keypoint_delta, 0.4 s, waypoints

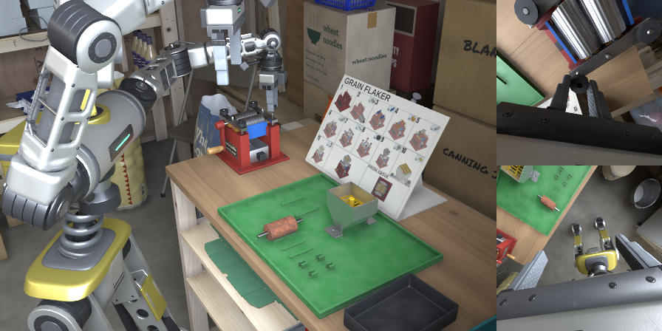R -50 311 968, 0 100 0, -18 0 -98, 110. L 47 630 1557, 0 100 0, 32 0 95, 28. Base. Camera 817, -2 48 88, 100 5 0

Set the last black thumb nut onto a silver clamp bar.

R500500500 L500503498491500475508500527
